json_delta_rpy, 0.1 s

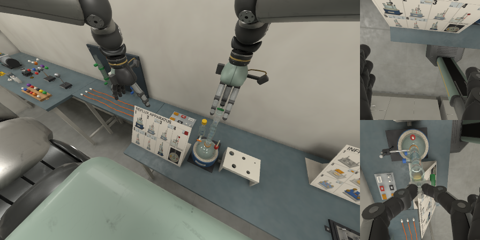R 516 35 515, -8 0 -100, -100 1 8, 2, tips 0 -11 144, 23 87 141, 0 9 146, -23 78 145. L 398 394 488, 0 0 -100, 0 -100 0, 126, tips 0 76 145, 23 -74 147, 0 -74 147, -23 -74 147. Base. Camera 124 36 829, 57 27 -77, 43 -90 0

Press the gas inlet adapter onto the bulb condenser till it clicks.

{"right": {"position": {"x": -0.1, "y": 0.2, "z": -2.5}, "rotation": {"roll": 0.1, "pitch": 0.4, "yaw": -0.3}, "grip": 0.00}}
